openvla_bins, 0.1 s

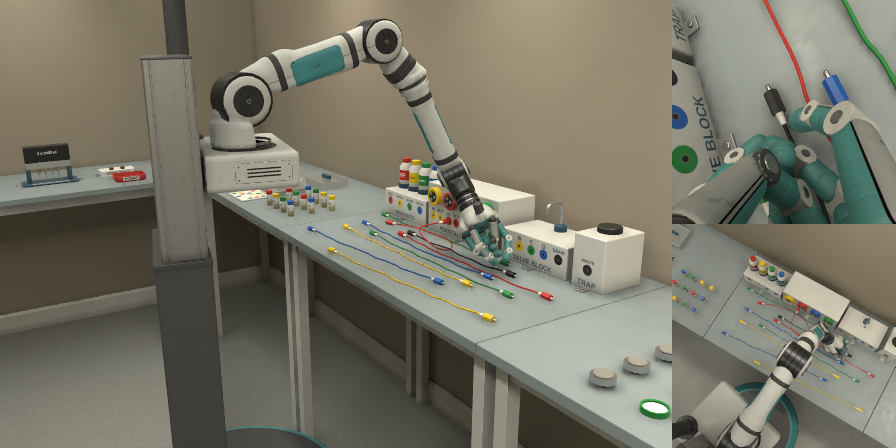R 405 88 1648, 39 87 -31, -41 46 79, 20, tips 0 31 92, 19 -6 147, -3 -9 129, 7 -12 111, -19 -6 147. Base. Camera 578, -3 -96 -27

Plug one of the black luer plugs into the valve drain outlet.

132 133 126 129 134 130 40 128 128 128 128 128 128 128 128 128 128 128 128 128 128 128 128 128 128
